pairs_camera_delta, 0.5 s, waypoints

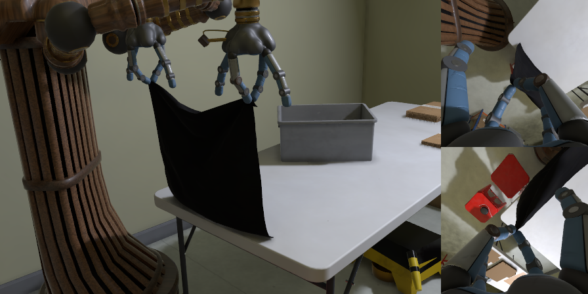R 76 -130 1157, 6 95 32, 72 -26 64, 0, tips 0 -9 179, 115 0 177, 0 10 179, -115 0 177. L -227 -215 1462, 6 94 33, 72 -26 64, 1, tips 0 11 174, 115 0 177, 0 -9 173, -116 0 177. Camera 1424, -5 -95 -32

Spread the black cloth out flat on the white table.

R: position x=-11 y=-2 z=-16 rotation rx=-0.2 ry=+0.0 rz=+0.3 thumb thumb_x=+0 thumb_y=+17 thumb_z=-10 index index_x=+0 index_y=+0 index_z=+0 middle middle_x=+0 middle_y=-24 middle_z=-15 ring ring_x=+0 ring_y=+0 ring_z=+0 | L: position x=-11 y=-2 z=-15 rotation rx=-0.5 ry=+0.0 rz=+0.2 grip=-1 thumb thumb_x=+0 thumb_y=-7 thumb_z=-4 index index_x=+1 index_y=+0 index_z=+0 middle middle_x=+0 middle_y=+12 middle_z=-8 ring ring_x=+0 ring_y=+0 ring_z=+0
